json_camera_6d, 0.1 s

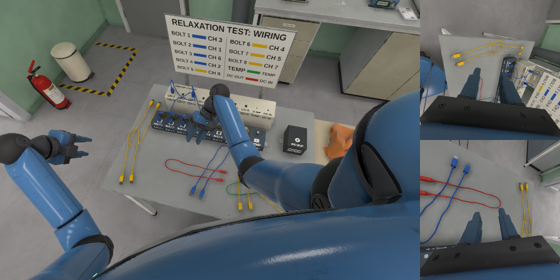R -69 -2 852, -47 75 46, -84 -22 -50, 36. L -435 22 704, 15 0 99, 27 -96 -4, 40. Base. Head -21 60. Camera 1747, 0 -50 -87
{"right": {"position": [-0.069, -0.002, 0.852], "rotation": [0.273, 0.624, -0.732, -0.840, -0.217, -0.498], "gripper": 0.036}, "left": {"position": [-0.435, 0.022, 0.704], "rotation": [-0.952, -0.269, 0.149, 0.267, -0.963, -0.037], "gripper": 0.040}, "base": [0.000, 0.000, 0.000], "head": [-0.365, 1.052]}

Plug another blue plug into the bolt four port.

{"right": {"position": [-0.064, 0.050, 0.864], "rotation": [0.102, 0.462, -0.881, -0.894, -0.345, -0.284], "gripper": 0.036}, "left": {"position": [-0.436, 0.022, 0.705], "rotation": [-0.952, -0.269, 0.149, 0.266, -0.963, -0.037], "gripper": 0.040}, "base": [0.000, 0.000, 0.000], "head": [-0.363, 1.051]}
